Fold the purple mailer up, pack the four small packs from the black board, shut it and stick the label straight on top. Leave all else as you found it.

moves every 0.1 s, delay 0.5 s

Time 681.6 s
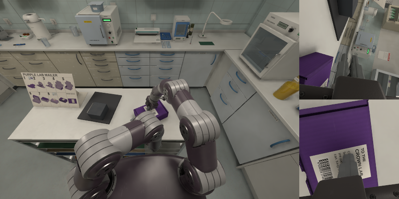C551 R495687375474596506456482588000e524581325 L468671342438521575486402516008e496591291

R501499497
R501493496
R502490494
R505493488
R507500484
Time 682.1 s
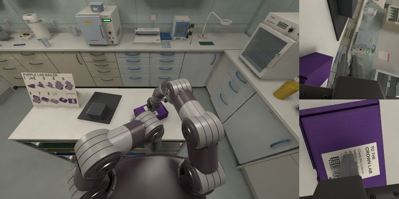C551 R497689371474596506456482588000e525581324 L468671342438521575486402516008e496591292

R505507489
R502509495
R501506497
R501499497
R501492497
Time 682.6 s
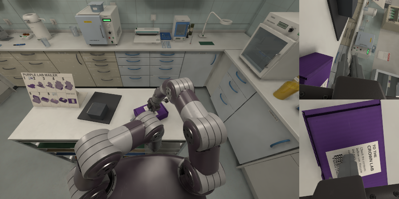C551 R499687368474596506456482588000e526577321 L468671342438521575486402516008e496591291

R502489495
R505493488
R507500484
R505507489
R502509494
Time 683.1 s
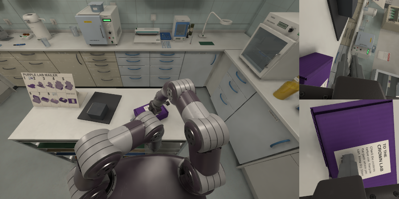C551 R501689364474596506456483588000e527577320 L468671342438521575486402516008e496591291

R500506497
R500501497
hold
R500500497
hold
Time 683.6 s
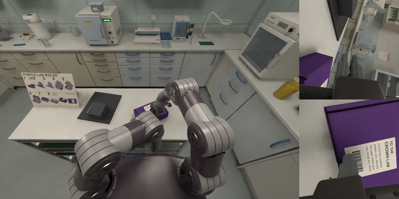C551 R503689360474596506456482588000e528576318 L468671342438521575486402516008e495591292

hold
hold
R500492499500500500540 L493493496500500500540
R500483499500500500540 L486488492500500500540
R504468501500500500540 L484486491500500500540
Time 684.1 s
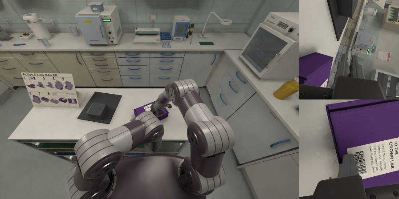C551 R503689359474596506456482588000e528576318 L468671342438521575486402516008e496591292

R510458504500500500520 L484486491501500500522
R524462511 L484486491
R537473518 L486487492
R544480522 L491492495
R546482523
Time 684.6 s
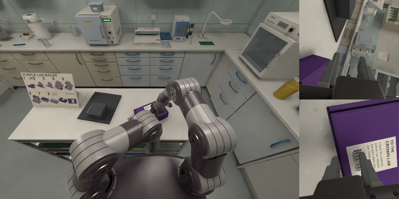C551 R504682359474596506456482588058e529571315 L463667340438522575486402517048e493587290

R546483522
R542484520
R526490512
R509496504
hold
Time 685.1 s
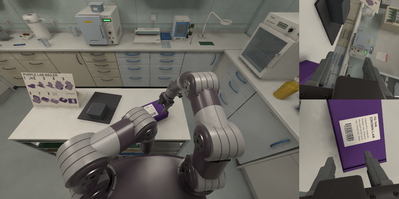C551 R523667369473596506456482588060e540564315 L458663337438521576486402516060e489582289

hold
hold
hold
hold
hold
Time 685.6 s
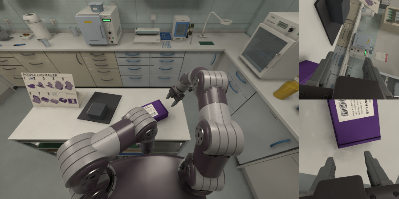C551 R534663375473596506456482588060e546565317 L458663337438521575486402516060e489582289

hold
hold
hold
hold
hold
hold
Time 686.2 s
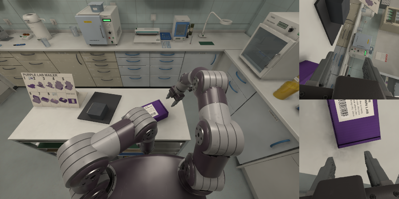C551 R534663375474596506456482588060e546565317 L458663337438521575486402516060e489582289

hold
hold
hold
hold
hold
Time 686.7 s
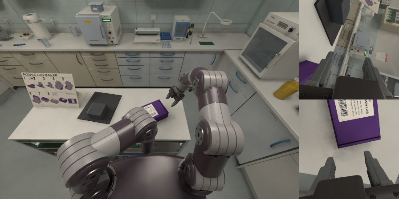C551 R535663375474596506456482588060e546565317 L458663337438521575486402516060e489582289

done
